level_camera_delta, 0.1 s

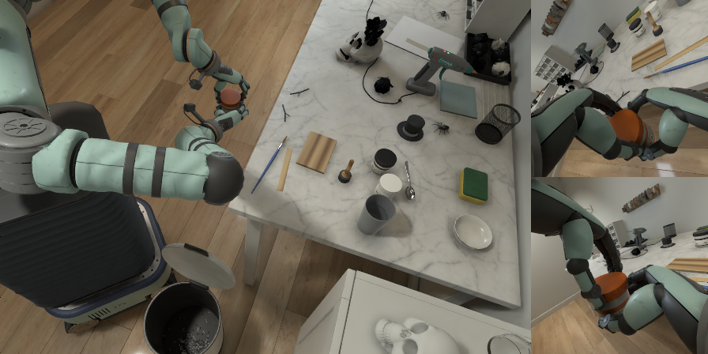R -47 770 733, -8 38 92, 99 -9 12, 44, tips 14 12 104, 16 69 106, 1 68 107. L -43 737 732, 0 100 1, -97 0 -24, 51, tips 14 -6 105, 18 -69 105, 4 -70 105. Camera 1593, 6 84 54, 100 -7 0

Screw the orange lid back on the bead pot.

R502499499504483500485t502543483i501479496m502476493 L498501500500543500485t502460489i499527493m502515497
